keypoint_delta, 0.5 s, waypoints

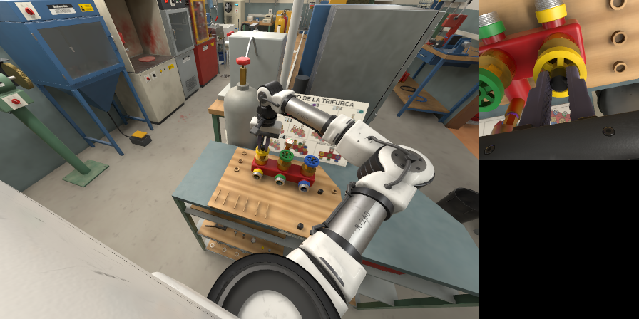R 98 442 500, 1 100 1, -94 1 33, 17. Base. Camera 598, 0 72 69, 100 0 0

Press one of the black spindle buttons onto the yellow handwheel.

R500495502492499500509499494 B500500500
